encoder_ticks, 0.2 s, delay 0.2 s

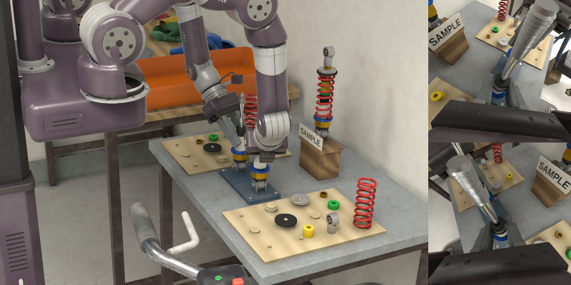R joints 3 51 48 74 99 44 10, 455 -57 105, 23 67 -70, 94 -33 0, 30. L joints 2 45 62 62 98 43 14, 455 50 101, 25 -67 -70, -94 -34 -1, 29. Torso joints 791. Base. Camera -260 -1369 840, 37 82 -43, 91 -40 1
2083,2626,2597,2891,3178,2548,2158,30,2069,2561,2756,2754,3165,2540,2204,29,791,0,0,2048

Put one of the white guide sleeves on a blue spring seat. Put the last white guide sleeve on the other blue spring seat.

2082,2632,2598,2884,3182,2547,2156,0,2070,2567,2754,2749,3164,2539,2203,0,791,0,0,2048
